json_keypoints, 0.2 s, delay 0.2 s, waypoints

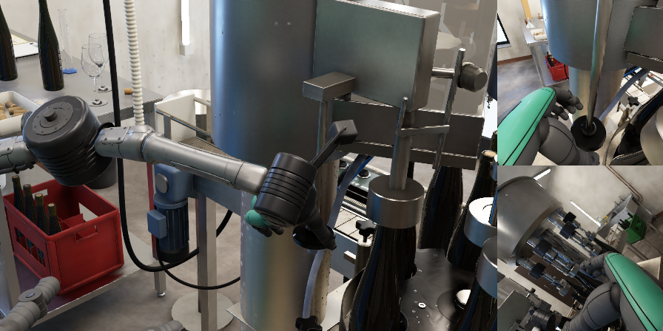R 455 -207 1392, 49 87 6, 87 -49 5, 96, tips 15 -12 123, 21 106 124, 4 106 125, -13 107 122, -28 104 102. L 632 201 1212, 48 35 -81, 59 -81 0, 72, tips 15 -3 124, 22 -89 125, 4 -92 125, -13 -86 122, -27 -88 109. Camera 563 -543 1680, -2 89 -45, 100 3 1
{"right": {"points": [396.7, -311.8, 1385.3, 405.0, -178.8, 1389.0, 505.8, -235.9, 1394.9], "thumb": [14.9, -12.0, 123.1], "index": [21.1, 105.6, 124.2], "middle": [3.9, 106.3, 125.3], "ring": [-12.6, 106.7, 121.6], "little": [-28.1, 104.4, 102.2]}, "left": {"points": [574.2, 159.1, 1309.0, 658.6, 163.8, 1212.1, 604.4, 238.4, 1212.4], "thumb": [15.5, -3.2, 124.4], "index": [22.2, -88.9, 125.4], "middle": [4.0, -91.6, 125.4], "ring": [-12.6, -86.3, 122.2], "little": [-27.4, -87.9, 109.3]}}

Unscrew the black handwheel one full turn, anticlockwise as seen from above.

{"right": {"points": [396.1, -311.4, 1385.4, 404.5, -178.4, 1389.1, 505.3, -235.5, 1395.0]}, "left": {"points": [529.1, 146.0, 1367.2, 616.0, 134.0, 1270.2, 566.4, 225.2, 1270.1], "thumb": [14.9, 2.5, 123.8], "index": [21.2, -96.5, 125.0], "middle": [4.0, -97.1, 124.8], "ring": [-12.6, -95.5, 121.6], "little": [-27.3, -97.0, 105.9]}}
